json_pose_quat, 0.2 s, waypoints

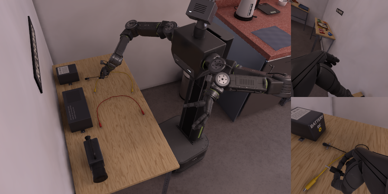R 522 -368 63, 55 20 -81, -17 -93 -34, 2, tips 16 27 91, 17 47 92, 5 37 53, -8 36 47, -18 35 42. L 436 400 425, 88 -29 -38, -25 -96 16, 81, tips 13 10 103, 18 -89 104, 3 -89 105, -11 -90 102, -24 -88 86. Base. Camera 923 798 1168, -38 -57 -73, -85 53 3
{"right": {"position": [0.522, -0.368, 0.063], "rotation": [0.141, -0.943, 0.131, -0.272], "gripper": 0.002, "thumb": [0.016, 0.027, 0.091], "index": [0.017, 0.047, 0.092], "middle": [0.005, 0.037, 0.053], "ring": [-0.008, 0.036, 0.047], "little": [-0.018, 0.035, 0.042]}, "left": {"position": [0.436, 0.400, 0.425], "rotation": [0.136, 0.829, -0.060, 0.538], "gripper": 0.081, "thumb": [0.013, 0.010, 0.103], "index": [0.018, -0.089, 0.104], "middle": [0.003, -0.089, 0.105], "ring": [-0.011, -0.090, 0.102], "little": [-0.024, -0.088, 0.086]}, "base": [0.000, 0.000, 0.000]}

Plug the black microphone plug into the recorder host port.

{"right": {"position": [0.551, -0.292, 0.056], "rotation": [0.175, -0.937, 0.135, -0.272], "gripper": 0.000, "thumb": [0.018, 0.037, 0.086], "index": [0.017, 0.038, 0.086], "ring": [-0.008, 0.035, 0.047]}, "left": {"position": [0.436, 0.400, 0.424], "rotation": [0.136, 0.829, -0.060, 0.539]}}
